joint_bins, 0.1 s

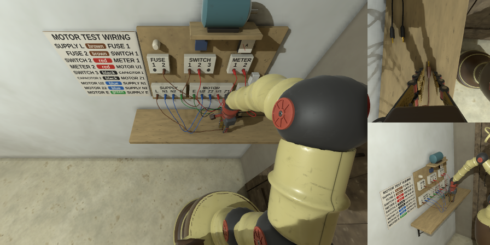R joints 5 -4 37 106 -10 32 87, 520 -70 25, 16 -11 -98, -98 -12 -14, 25. Torso joints 120. Base. Camera 49 188 742, 59 -2 -81, -4 -100 0

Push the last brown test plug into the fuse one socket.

128 129 128 128 128 127 128 48 128 128 128 128
